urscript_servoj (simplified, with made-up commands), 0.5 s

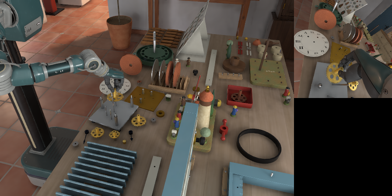R joints 69 52 -80 100 82 -49 -11, 553 -111 926, 1 0 -100, 57 82 0, 5, tips 15 35 124, 25 55 126, 7 55 125, -10 42 56, -22 41 51. Torso joints 731. Base. Camera 952 -994 1622, -21 76 -62, 97 25 -2
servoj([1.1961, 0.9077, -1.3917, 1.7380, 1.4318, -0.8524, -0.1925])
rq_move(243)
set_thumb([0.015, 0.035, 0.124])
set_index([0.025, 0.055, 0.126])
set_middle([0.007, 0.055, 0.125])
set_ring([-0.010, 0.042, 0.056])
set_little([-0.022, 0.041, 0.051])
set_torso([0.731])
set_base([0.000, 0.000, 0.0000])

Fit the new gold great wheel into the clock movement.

servoj([1.1784, 0.9003, -1.3954, 1.7213, 1.4266, -0.8385, -0.2008])
rq_move(255)
set_thumb([0.017, 0.044, 0.122])
set_index([0.023, 0.050, 0.124])
set_middle([0.006, 0.050, 0.123])
set_ring([-0.010, 0.043, 0.056])
